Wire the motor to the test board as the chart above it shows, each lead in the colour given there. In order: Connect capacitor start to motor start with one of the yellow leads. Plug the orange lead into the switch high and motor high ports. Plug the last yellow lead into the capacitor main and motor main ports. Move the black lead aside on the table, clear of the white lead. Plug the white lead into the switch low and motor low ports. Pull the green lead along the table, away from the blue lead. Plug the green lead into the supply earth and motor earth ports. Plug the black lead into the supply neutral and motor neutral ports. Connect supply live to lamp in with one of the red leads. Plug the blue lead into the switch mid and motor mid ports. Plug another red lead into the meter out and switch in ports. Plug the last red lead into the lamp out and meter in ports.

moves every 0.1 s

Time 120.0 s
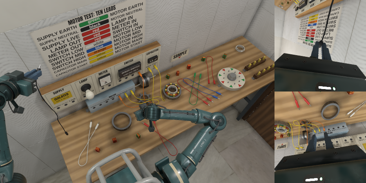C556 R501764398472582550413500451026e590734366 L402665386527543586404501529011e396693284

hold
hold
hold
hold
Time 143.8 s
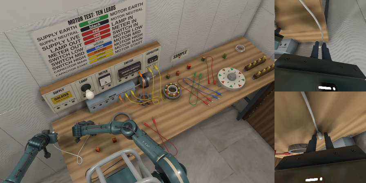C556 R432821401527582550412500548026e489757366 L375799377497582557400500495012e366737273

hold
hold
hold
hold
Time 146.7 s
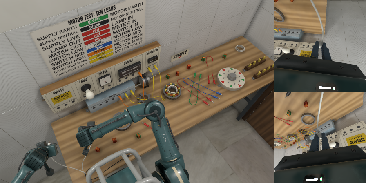C556 R444752368496582557400500494011e516698363 L393752342483582555405500470012e368721247

R490495503500475500500 L500494503500488500500
R491495504499475499500 L501495503500488500500
R492496503499478499500 L500496502500490500500
R493497502500483500500 L500496501500493500500
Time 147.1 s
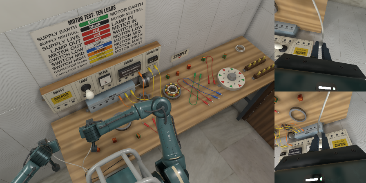C556 R440749369477582552409500459011e523701368 L393750343474582551411500455012e369717251

R496498501500489500500 L500497501500495500500
hold
hold
hold
hold
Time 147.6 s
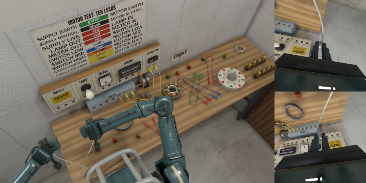C556 R439749369472582550413500451011e525702369 L393749344472582550413500451012e370715253

hold
B500496500
B499490500
B498483499
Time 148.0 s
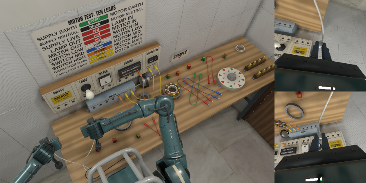C556 R441749370472582550413500451011e526702370 L396749345472582550413500451012e372715253

B498477499
B498472499
R500500500 B498469499
L500500500 B497467499
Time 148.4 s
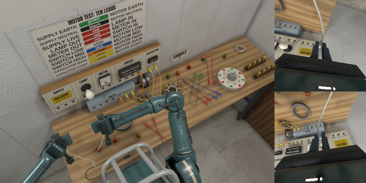C556 R453749376472582550413500451011e537702375 L407749350472582550413500451012e382715259

B497465499
B497465499
B497467499
B497470499
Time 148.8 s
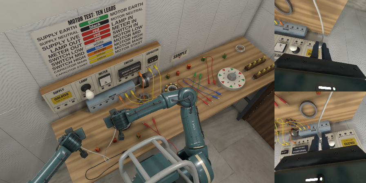C556 R467749382472582550413500451011e551702381 L421749357472582550413500451012e395715265

B497473499
B498478499
B499484499
B500491499
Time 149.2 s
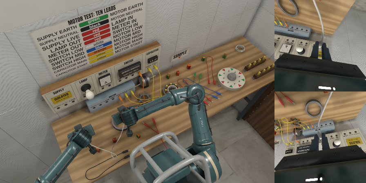C556 R475749386472582550413500452011e560702385 L429749360472582550413500452012e404715269

hold
hold
hold
hold
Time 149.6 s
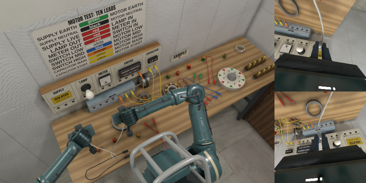C556 R475749386472582550413500452011e561702385 L429749360472582550412500452012e405715270

R505500509 L507501509
R510500520 L513502520
R517501533 L521504532
R521501541 L526505540500499500500
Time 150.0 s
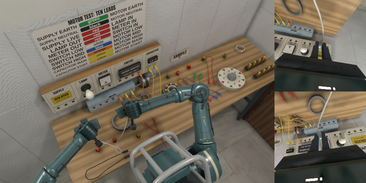C556 R480749396472582550413500452011e566704388 L436750370472582550413500451012e407712279

R523501544 L529505543e521485547
R523501544 L529505544e524487546
R522501544500500500500 L529506543
R522501545e525511505 L528507543
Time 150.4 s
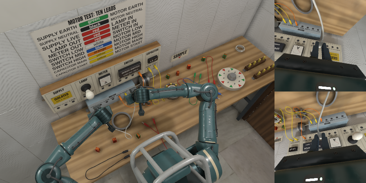C556 R490750416472582550413500452011e579710392 L448753389472582549413499451012e417707299

R520502544e522511504 L528511543
R517504543500500501500e516512504 L526515542501499500500
R511507541e509512504 L521523540
R506509538500500500500 L517532536
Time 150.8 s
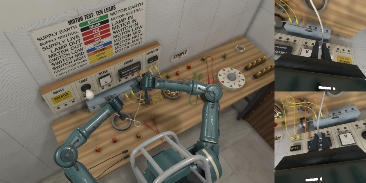C556 R497752434472582550413499451011e586715394 L458761407471582549414500450012e429709317

R498513530 L510541527
R490515523500500501500 L503546520e507522519
R486517518 L498549517e504523516
R485519517 L495550516e504525515
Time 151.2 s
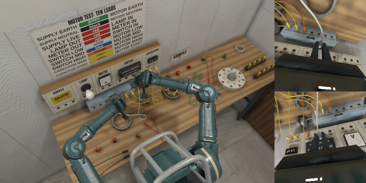C556 R493759444471582550413499451011e581720396 L460781416471582549414500450012e433719327

R486522517 L493550518500500499500e504528514
R487525517 L491547521e506530514
R488527518 L488545523e508531514
R489528518 L487542524e511531514
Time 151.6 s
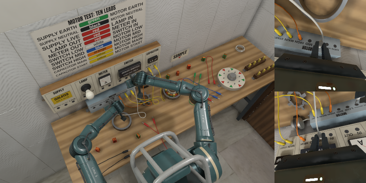C556 R487770452471582550412499452011e574725398 L455801425472583549414501450012e436732334

R491524514 L488534520
R494517510 L491524514
R497508505 L495512507
L498503503
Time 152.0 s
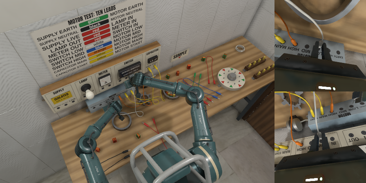C556 R485776455471582550413499452011e570729399 L452810430472582549414501450012e439741337

R500500500
hold
hold
hold
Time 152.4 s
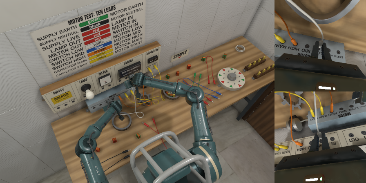C556 R485776455471582550413499452011e570729399 L452810430472582549414501450012e439741337

hold
R501500500
L500500501
R500500500499499500500
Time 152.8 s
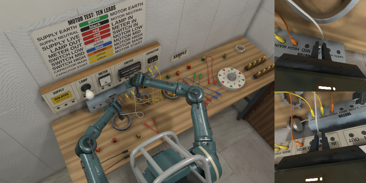C556 R485776455471582550413499451011e570729399 L452810430472582549414501450012e440741337

R500499500 L501500500
R500500500500500500500
hold
R500500500
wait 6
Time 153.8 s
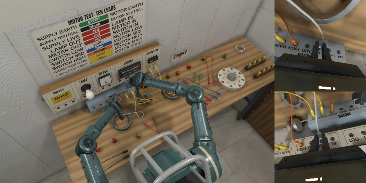C556 R485776455471582549413499451011e570730399 L453810430472582549414501450012e440741337

R500500502 L500501501
R499500504 L499501502
R499500505501500500500 L499502502
R499500505 L499502502
